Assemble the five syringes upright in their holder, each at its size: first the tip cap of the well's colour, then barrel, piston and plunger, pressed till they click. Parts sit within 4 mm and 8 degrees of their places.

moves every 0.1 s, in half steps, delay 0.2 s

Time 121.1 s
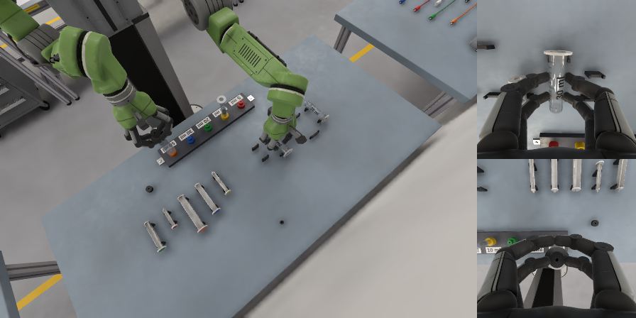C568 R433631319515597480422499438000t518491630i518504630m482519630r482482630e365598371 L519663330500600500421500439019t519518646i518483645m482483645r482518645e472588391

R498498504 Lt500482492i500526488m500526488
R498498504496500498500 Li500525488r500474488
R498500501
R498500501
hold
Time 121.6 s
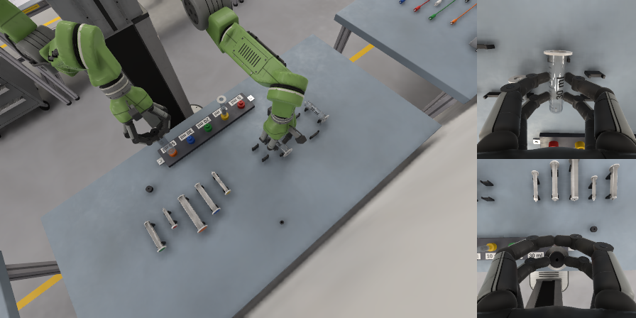C568 R433630320523593470422499438000t518491630i518504630m482519630r482482630e358602376 L519663330500600500421500439019t519518645i518483645m482483645r482518645e472588391

hold
L497498502
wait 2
L498496501m500525488
hold
L498498501
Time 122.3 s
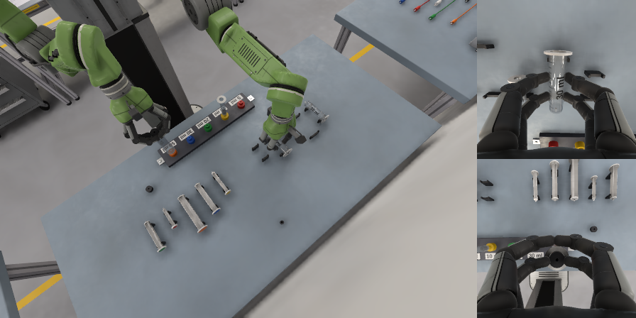C568 R433630320523593470422499438000t518491630i518504630m482519630r482482630e358602376 L518663330500600500421500439019t519518645i518483645m482483645r482518645e472588391

hold
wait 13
L498492501
R498498501t500496500i500504500m500501500r500499500 L497482502
Rt500487501i500516501m500506501r500493501 L491468501495500496500
Rt500481502i500525501m500510501r500489501 L482460497489500493500
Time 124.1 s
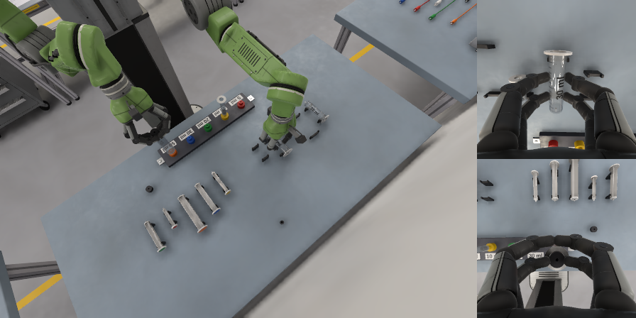C568 R433630320523593470422499438000t518491630i518504630m482519630r482482630e358602376 L518662330500600500421500439019t519518645i518483645m482483645r482518645e472588391

Rt500483501i500522500m500510500 L466454495480502486500
R500496500i500513500r500494500 L450454495474502481500
R511490484m500503500r500497500 L435462497470502478500
R524486467 L429472499470502478500
R539480445t500501499 L425482499471502480500
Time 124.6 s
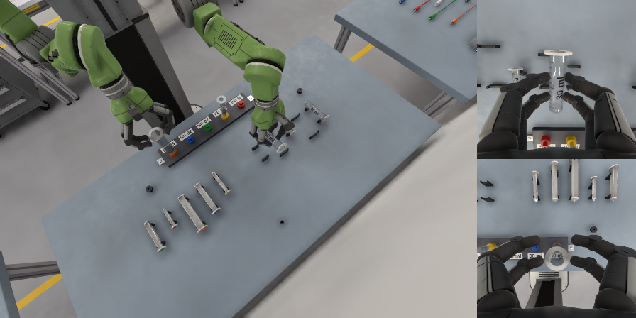C568 R433630319523593470422499438044t518470631i518529631m482529630r482471631e358602376 L511651328512598484420500439019t519518645i518483645m482483645r482518645e461593401

R543474429499504498500 L423486500470502481500
R510482428499512498500 L423488500469502479500
R470500436497522499500 L419488502469502479500
R447532452496528498500 L416488504469502479500
R442560467495530496500 L414490506468502478500
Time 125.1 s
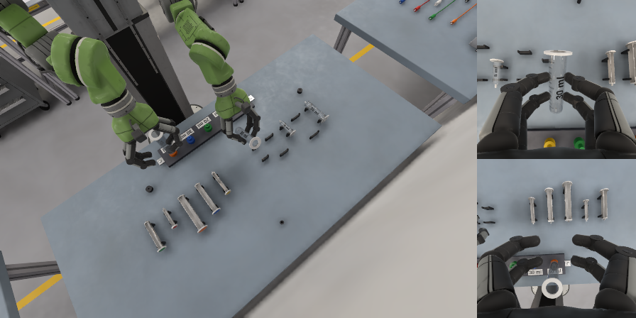C568 R439626303521593469418500443044t518470630i518530631m482530631r482470631e371599366 L491646327530586458419499441019t519518645i518483645m482483645r482518645e443603422

R446578477495530499500 L417492506468502478500
R451584478496528500500 L420494507469502479500
R452584475497528499500 L423496508469502479500
R452580475496528498500 L426498510468502478500
R454564479496524498500 L428498513468502478500
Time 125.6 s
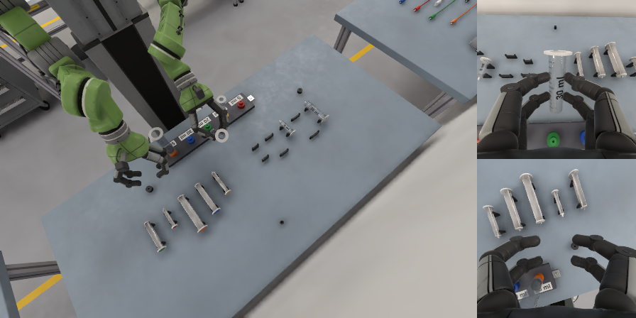C568 R425644294513592462406500467044t518470630i518530631m482530631r482470631e365606369 L470642328544563436418499442019t519518645i518483645m482483645r482518645e436608443

R460548485497520499500 L431500517469504479500
R469532488497514499500 L435500521468504478500
R481520493497508499500 L441504527469502477500
R488510496498506501500 L448508530469502477500
R495506499 L452512529469502479500
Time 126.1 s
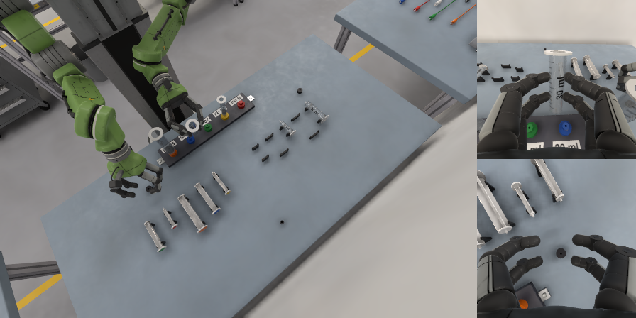C568 R415657289507591459401501484044t518470630i518530631m482530631r482470631e361610372 L454641332552536423417499444019t519518645i518483645m482483645r482518645e441612454

L462516523472502482500
R498500501 L473518514479502485500
L485520507485502488500
L493518504490502492500
L499514503
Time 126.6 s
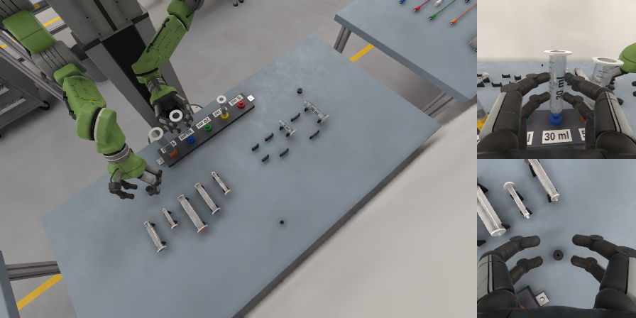C568 R414659288506591458401500486044t518470630i518530631m482530631r482470631e361611373 L443644338555505416416500445019t519518645i518483645m482483645r482518645e446615453

L499508503497500499500
hold
hold
hold
hold
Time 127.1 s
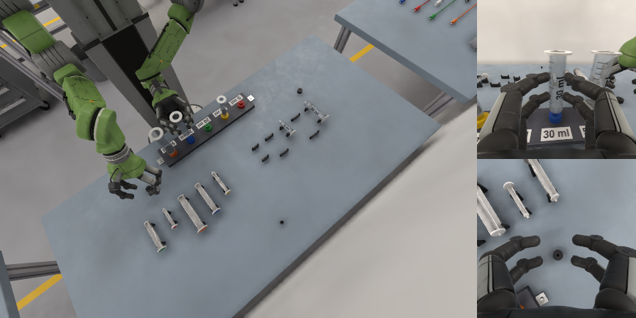C568 R414659288506591458401500486044t518470630i518530631m482530631r482470631e361611373 L443646338554500416416500446019t519518645i518483645m482483645r482518645e446616451

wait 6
L500500500
hold
L501500502
hold
hold
hold
R498516501t500506500i500495500m500495500r500505500 L502502496
R497534499 L506506491
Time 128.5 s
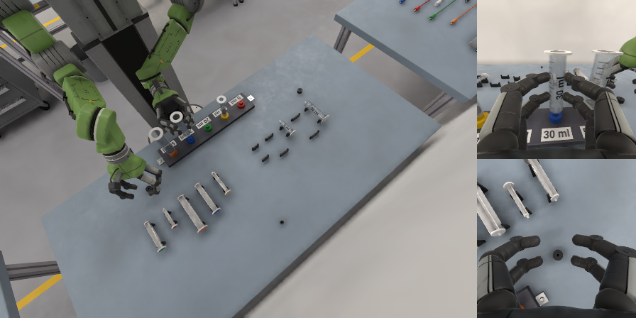C568 R414659288506591458401500486044t518470630i518530631m482530631r482470631e361611373 L443646338554500416416500446019t519518645i518483645m482483645r482518645e446616451

R497538499i500495500m500495500r500505500 L506508491499500498500
R497530499t500502500i500495500m500495500r500505500 L504506495
R498520501i500495500m500495500r500505500 L503506498
R499510503t500502500i500495500m500495500r500505500 L503504498t500483493m500525489r500474487
Rt500503500i500495500m500495500r500505500 L501504497
